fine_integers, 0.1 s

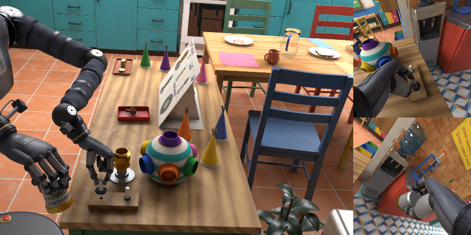R 462 -429 1073, 34 -18 -92, 91 -19 37, 41, tips 14 20 124, 21 76 125, 4 76 125, -12 71 122, -28 73 110. L 498 -182 888, 8 -41 -91, -98 -20 0, 0, tips 14 -36 124, 16 -58 125, 6 -44 69, -10 -40 60, -21 -39 55. Base. Camera 742 -1024 1615, -3 87 -50, 99 8 7
46221,-42892,107342,21664,17227,2228,4116,1374,1982,12425,2070,7615,12520,438,7581,12487,-1238,7061,12187,-2772,7286,10961,49817,-18154,88788,21899,-17909,4757,0,1429,-3632,12401,1575,-5831,12531,615,-4407,6870,-993,-3997,6047,-2064,-3917,5467,0,0,0

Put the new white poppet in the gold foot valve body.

46198,-42867,107391,21660,17224,2229,2650,1665,4883,11540,1942,5730,12051,440,6652,12233,-1238,7055,12190,-2765,7271,10960,49844,-18182,93011,22167,-17642,4822,11,1689,-5216,11839,1876,-4271,11929,613,-4401,6656,-1000,-4055,5830,-2073,-3915,5341,17,1,0
